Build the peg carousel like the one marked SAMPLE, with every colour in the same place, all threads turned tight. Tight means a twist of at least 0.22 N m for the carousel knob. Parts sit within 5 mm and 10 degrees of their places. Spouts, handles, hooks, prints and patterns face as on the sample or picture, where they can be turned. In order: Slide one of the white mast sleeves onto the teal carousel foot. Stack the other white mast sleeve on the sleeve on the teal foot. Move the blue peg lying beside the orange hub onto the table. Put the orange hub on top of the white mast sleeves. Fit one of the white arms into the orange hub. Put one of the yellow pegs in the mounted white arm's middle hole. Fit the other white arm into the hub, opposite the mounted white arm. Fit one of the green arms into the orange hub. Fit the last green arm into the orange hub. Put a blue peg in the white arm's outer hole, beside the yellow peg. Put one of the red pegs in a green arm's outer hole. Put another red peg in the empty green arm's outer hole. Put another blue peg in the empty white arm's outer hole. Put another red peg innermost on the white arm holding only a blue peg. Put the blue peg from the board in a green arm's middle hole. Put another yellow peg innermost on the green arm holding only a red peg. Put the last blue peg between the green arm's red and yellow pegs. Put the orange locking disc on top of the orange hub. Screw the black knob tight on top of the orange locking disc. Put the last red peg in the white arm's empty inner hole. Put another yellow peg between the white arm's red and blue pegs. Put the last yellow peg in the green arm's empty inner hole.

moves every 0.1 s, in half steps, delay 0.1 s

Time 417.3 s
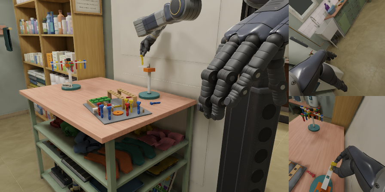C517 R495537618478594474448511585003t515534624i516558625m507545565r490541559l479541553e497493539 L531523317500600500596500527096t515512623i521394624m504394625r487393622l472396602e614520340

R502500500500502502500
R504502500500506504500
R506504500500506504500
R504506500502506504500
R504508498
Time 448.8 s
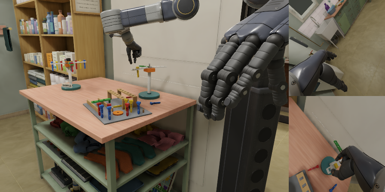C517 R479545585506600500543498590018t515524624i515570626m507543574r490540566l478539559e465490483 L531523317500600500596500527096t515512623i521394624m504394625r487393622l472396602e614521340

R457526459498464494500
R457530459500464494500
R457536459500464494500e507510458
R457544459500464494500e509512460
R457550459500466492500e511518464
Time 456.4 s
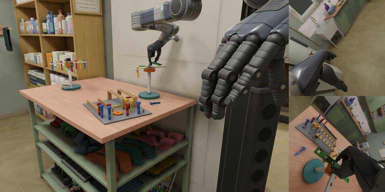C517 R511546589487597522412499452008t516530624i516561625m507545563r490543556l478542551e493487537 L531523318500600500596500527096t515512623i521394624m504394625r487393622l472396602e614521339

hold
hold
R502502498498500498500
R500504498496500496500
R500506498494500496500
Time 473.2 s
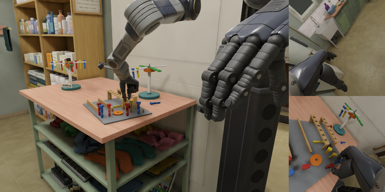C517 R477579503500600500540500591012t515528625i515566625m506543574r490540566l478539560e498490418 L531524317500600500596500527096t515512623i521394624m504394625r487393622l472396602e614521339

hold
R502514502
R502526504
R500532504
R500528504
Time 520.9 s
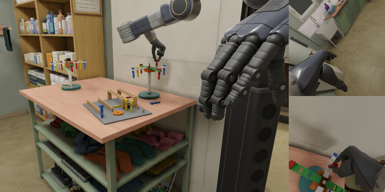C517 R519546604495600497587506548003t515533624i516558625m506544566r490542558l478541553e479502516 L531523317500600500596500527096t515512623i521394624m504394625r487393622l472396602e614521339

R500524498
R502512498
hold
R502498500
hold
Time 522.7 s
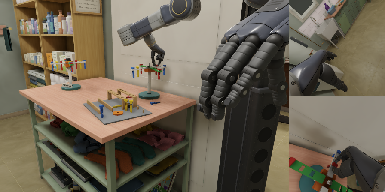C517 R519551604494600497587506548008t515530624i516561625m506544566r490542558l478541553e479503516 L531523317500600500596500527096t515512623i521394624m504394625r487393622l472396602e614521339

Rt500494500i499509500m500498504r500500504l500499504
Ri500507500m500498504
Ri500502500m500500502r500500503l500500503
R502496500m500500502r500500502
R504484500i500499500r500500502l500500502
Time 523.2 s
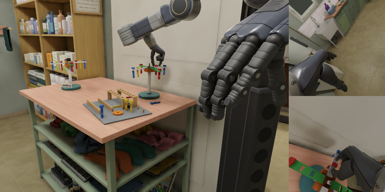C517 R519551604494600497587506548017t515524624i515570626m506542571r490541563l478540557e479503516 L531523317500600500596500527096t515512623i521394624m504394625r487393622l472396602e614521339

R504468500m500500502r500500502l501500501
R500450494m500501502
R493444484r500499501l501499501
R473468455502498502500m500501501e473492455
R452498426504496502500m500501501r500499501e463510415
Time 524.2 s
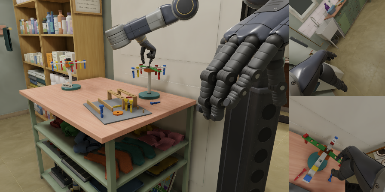C517 R499545574492600504584505554018t515524624i515570626m506543574r490540566l479539559e470507481 L531523317500600500596500527096t515512623i521394624m504394625r487393622l472396602e614521339

R443520412504494504500
R441524412504496502500
R441526412504496502500e535518401
R443528412504494502500e541514407
R445532414504494504500e547514414
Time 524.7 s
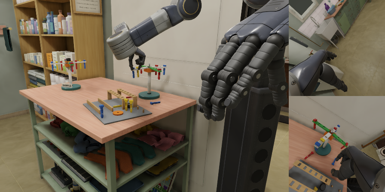C517 R482551550490599509581503558018t515524624i515570626m506543574r490540566l479539559e479513453 L531524317500600500596500527096t515512623i521394624m504394625r487393622l472396602e614521339

R445536416504494504500e552516426
R443538416504494502500e552514436
R445540418504494502500e550512444
R445544418504496504500e549510454
R445546418504496504500e545510463
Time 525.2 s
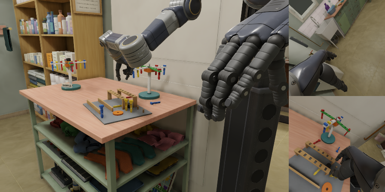C517 R466562527487598514578502563018t515524624i515570626m506543574r490540566l479539559e493517436 L531524317500600500596500527096t515512623i521394624m504394625r487393622l472396602e614521339

R445544420504494502500e537508471
R447544420504494502500e531506479
R447546420504494504500e526504485
R449544424504496504500e516502489
R454538431502496504500
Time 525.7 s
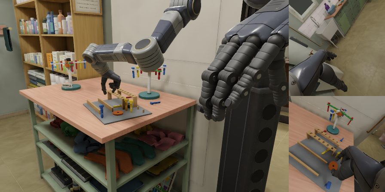C517 R451575504484597518575500566018t515524624i515570626m506543574r490540566l479539559e502519430 L531524317500600500596500527096t515512623i521394624m504394625r487393622l472396602e614521340

R464528449502496502500
R479518469
R492508488
R498502498
hold
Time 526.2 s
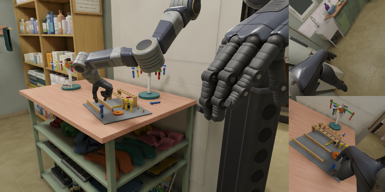C517 R445579496483597519574500568018t515524624i515570626m506543574r490540566l479539559e502519430 L531524317500600500596500527096t515512623i521394624m504394625r487393622l472396602e614521339

hold
hold
hold
R500500504
R500500506
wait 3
R504514502500500502500
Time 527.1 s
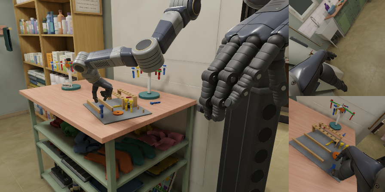C517 R445579496483597519574500568018t515524624i515570626m506543574r490540566l479539559e502519430 L531524317500600500596500527096t515512623i521394624m504394625r487393622l472396602e614521339

R504528502
R504532502
R502530504
R500518502
hold
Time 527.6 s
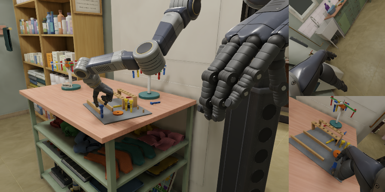C517 R445586496482597519574500568018t515524624i515570626m506543574r490540566l479539559e502522432 L531524317500600500596500527096t515512623i521394624m504394625r487393622l472396602e614521339

R502500502
hold
Rt500503500i500495500
Rt500510500
Ri500494500
Rt500503500i500494500
Rt500499500i500497499
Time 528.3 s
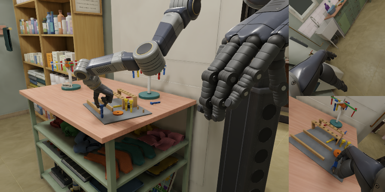C517 R445586496482597519574501568008t515531624i515565626m506543574r490540566l479539559e503522432 L531524317500600500596500527096t515512623i521394624m504394625r487393622l472396602e614521339

Rt501504499i501494498m500500499r500500499l500500499
R502498502t501507498m500500497r500500497l501500497
R502484502t501508498i501495499
R502468506m500500497r500500497l501500497e498486488
R509452524m500500497r500500497e494482488
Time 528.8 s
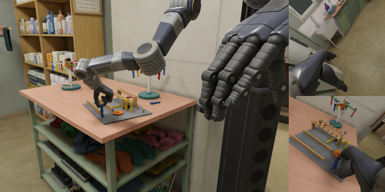C517 R445584496482597519574501568008t515531624i516563625m507543571r490540563l479539557e502521431 L531524317500600500596500527096t515512623i521394624m504394625r487393622l472396602e614521339

R517440543500502500500i500494498m500500497l500500498
R526436563m500500497r500501497l500501498
R531438577498504498500
R533440581498506498500m500501498l500501499e468484513
R533438581e465482517
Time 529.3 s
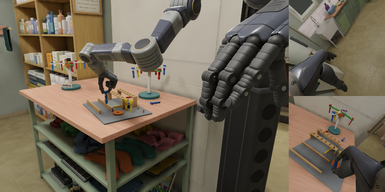C517 R452568511483597518575501566008t515531624i515563625m507544567r490541559l479540554e497517432 L531524317500600500596500527096t515512623i521394624m504394625r487393622l472396602e614521339

R533438581500504500500m500501498r500501499l500501499e463484521
R533438581500506500500e457484529
R533438581500506498500e453480534
R533440581500504498500e451478540
R533444583500504500500e451476546
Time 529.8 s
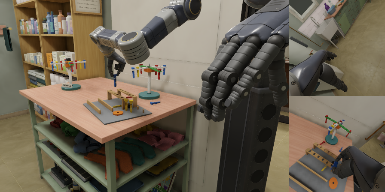C517 R460551533485597518578501562008t515531624i515563625m507545565r490542558l478541553e485512441 L531524317500600500596500527096t515512623i521394624m504394625r487393622l472396602e614521339

R535446585500506500500e450474554
R537450587e452474562
R537456591500504500500e454472570
R537462593500506500500
R537468593500506498500
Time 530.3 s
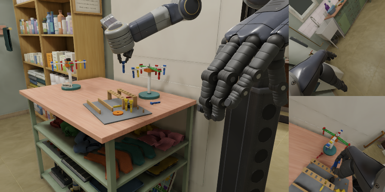C517 R470537557486597518581501559008t515531624i515563625m507545565r490542558l478541553e472504459 L531524317500600500596500527096t515512623i521394624m504394625r487393622l472396602e614521339

R539474595500506498500
R539480597500506500500
R541486597500504500500e485476593
R541490597500504500500e493476592
R539492597500506500500e501478596
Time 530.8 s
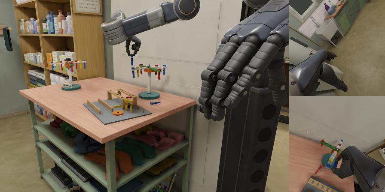C517 R481531583488598517584501555008t515531624i515563625m507545565r490542558l478541553e467498485 L531524317500600500596500527096t515512623i521394624m504394625r487393622l472396602e614521339

R539494597500506500500e509480596
R541496597500506500500
R541498595500506500500
R537506587500504500500
R532516573500504500500
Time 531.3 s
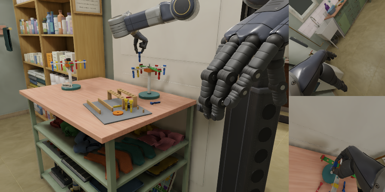C517 R492531609490598517587501550008t515531624i515563625m507545565r490542558l478541553e474493512 L531523317500600500596500527096t515512623i521394624m504394625r487393622l472396602e614521339

R519524543
R509526516
R502516500t499506499i501494499
hold
hold
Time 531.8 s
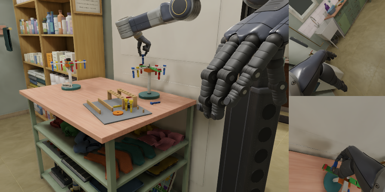C517 R495536617490598517587501549008t514531624i515564625m507545565r490542558l478541553e477495517 L531523317500600500596500527096t515512623i521394624m504394625r487393622l472396602e614521339

hold
hold
hold
hold
R504498498e498496498
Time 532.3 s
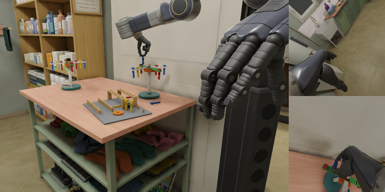C517 R495536617490598517587501549008t514531624i515564626m507545565r490542558l478541553e477495517 L531523317500600500596500527096t515512623i521394624m504394625r487393622l472396602e614521339

Rt502506498e498496498
hold
hold
R502500498500502500500
R504500498500506500500
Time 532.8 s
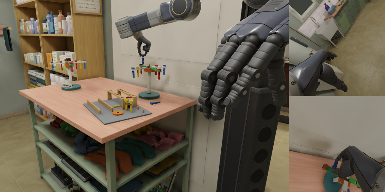C517 R495536617490598517588501548008t515531624i515564626m507545565r490542558l478541553e477495517 L531523317500600500596500527096t515512623i521394624m504394625r487393622l472396602e614521339

R504502498500508500500
R504502496500508500500
R504504496502506502500
R502504498502504502500
R502508498500504500500
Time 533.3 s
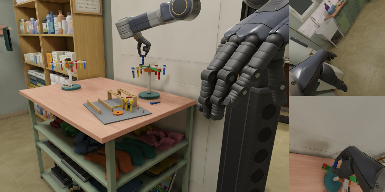C517 R496537616490598518590501543008t515531624i515564626m507545565r490542558l478541553e477495517 L531523317500600500596500527096t515512623i521394624m504394625r487393622l472396602e614521339

R504512500
R504524498
R504536498
R504548498e504518496
R504552496
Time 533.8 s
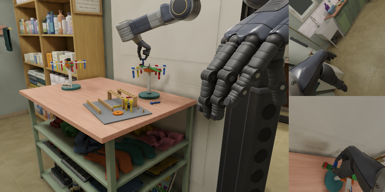C517 R496546616491598518591501542008t515531624i515564626m507545565r490542558l478541553e478499517 L531523317500600500596500527096t515512623i521394624m504394625r487393622l472396602e614521339

R504540496
R504524498
R504512498
hold
hold
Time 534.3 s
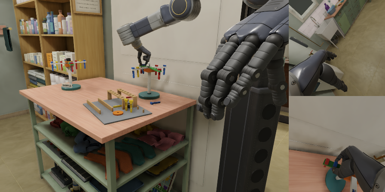C517 R496552616491598518591501542008t515531624i515564626m507545565r490542558l478541553e479502516 L531523317500600500596500527096t515512623i521394624m504394625r487393622l472396602e614521339

R502498500
Rt500504499i501495499
Rt500501500i500498500
Rt500499500i500501500
Rt500498500i500502500
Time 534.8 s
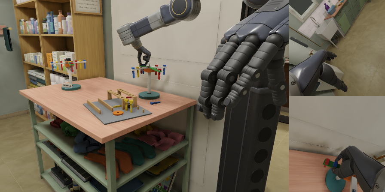C517 R496552616491598518591501542010t515530624i515564626m507545565r490542558l478541553e479502516 L531523317500600500596500527096t515512623i521394624m504394625r487393622l472396602e614521339

Rt500497500i500503500
Rt500497500i500503500
Rm500500502r500500502l500500502
Rt500498500m500499505
Rm500500506l501498503
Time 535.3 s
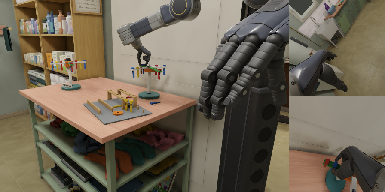C517 R496552616491598518591501542015t515527624i515568626m507544567r490542560l478541554e479502516 L531523317500600500596500527096t515512623i521394624m504394625r487393622l472396602e614521339

Rm500500503r500500502l501498503
R502496498m499500502l500500503
R504480494m499500502r500500502l500500503
R504464490500498500500t500499500r500500502
R501458482500496500500m500500502
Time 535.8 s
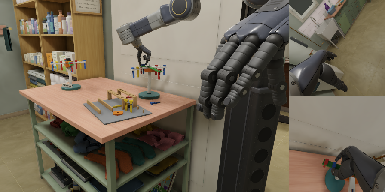C517 R496548615491598518591501542016t515526624i516568626m506544572r490542563l479539558e478501515 L531523317500600500596500527096t515512623i521394624m504394625r487393622l472396602e614521339

R499464476498494500500r500500502l500500501
R499478482m500500502
Rr500499501
Rm500500501r500499501
R504500502
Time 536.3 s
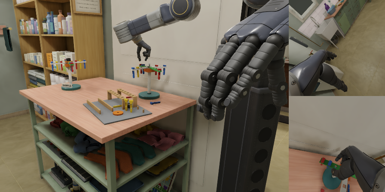C517 R496543611491598517589501545016t515525624i516568626m506544574r490541565l478539559e476500511 L531524317500600500596500527096t515512623i521394624m504394625r487393622l472396602e614521339

hold
Rr500500501
R502498492500498500500t501501500i500496499e494494492
R497496480500496500500t501505499i500492498m500500498r500500499l501500499
R493494460498490498500t500501500i499498499m500499500r499500500l501500500
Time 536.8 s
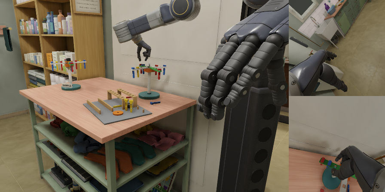C517 R495543609490598517589501546013t515527624i516565625m506544574r490541566l479539559e474499509 L531523317500600500596500527096t515512623i521394624m504394625r487393622l472396602e614521339

R488494436496484496500t500504499i500496499m500500499r500500499l500500499
R483492418496480496500t500500501i500502501m500500501r500500501l500500501
R479492407496478496500t500501500i500499500r500499500l500499500e479508405
R479496403496476496500t500504499i500496499m500500498r500500497l500500498e487508400
R479502403496476496500t500499500i500502500m500500501r500500501l501500500e497512400
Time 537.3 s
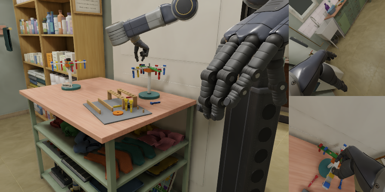C517 R490542587491599512578500562008t515530624i516562625m506543573r490540565l479539559e469502486 L531524317500600500596500527096t515512623i521394624m504394625r487393622l472396602e614521339

R481512405494476496500t500498501m500500501r500500501l500500501e507516402
R479520407494476496500e515518403
R479530409494476494500e525522405
R479538411496478494500e535526407
R481544415496478496500e543528413
